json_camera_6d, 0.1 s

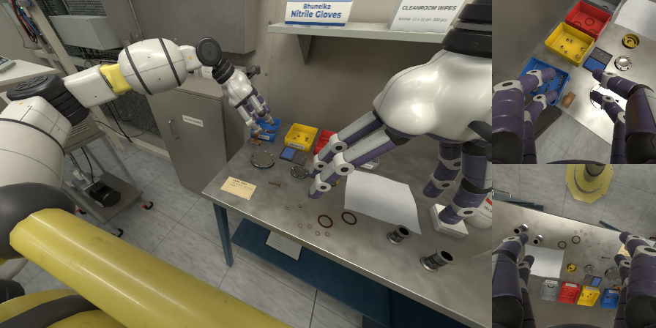R 261 52 349, 0 73 68, -97 -16 16, 202, tips 29 -117 235, 29 116 235, -29 116 235, -29 -116 235. L 78 -207 790, 63 52 58, 8 70 -71, 83, tips 29 54 234, 29 -54 235, -29 -54 235, -29 54 235. Camera 539, 0 -73 -68
{"right": {"position": [0.261, 0.052, 0.349], "rotation": [-0.228, 0.663, -0.713, -0.974, -0.158, 0.164], "gripper": 0.202, "thumb": [0.029, -0.117, 0.235], "index": [0.029, 0.116, 0.235], "middle": [-0.029, 0.116, 0.235], "ring": [-0.029, -0.116, 0.235]}, "left": {"position": [0.078, -0.207, 0.790], "rotation": [0.775, -0.495, -0.394, 0.083, 0.697, -0.712], "gripper": 0.083, "thumb": [0.029, 0.054, 0.234], "index": [0.029, -0.054, 0.235], "middle": [-0.029, -0.054, 0.235], "ring": [-0.029, 0.054, 0.235]}}

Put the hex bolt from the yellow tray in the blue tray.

{"right": {"position": [0.261, 0.052, 0.349], "rotation": [-0.227, 0.662, -0.714, -0.974, -0.155, 0.166], "gripper": 0.202, "thumb": [0.029, -0.117, 0.235], "index": [0.029, 0.116, 0.235], "middle": [-0.029, 0.116, 0.235], "ring": [-0.029, -0.116, 0.235]}, "left": {"position": [0.058, -0.190, 0.760], "rotation": [0.778, -0.492, -0.392, 0.063, 0.681, -0.730], "gripper": 0.083, "thumb": [0.029, 0.054, 0.234], "index": [0.029, -0.054, 0.235], "middle": [-0.029, -0.055, 0.235], "ring": [-0.029, 0.054, 0.235]}}
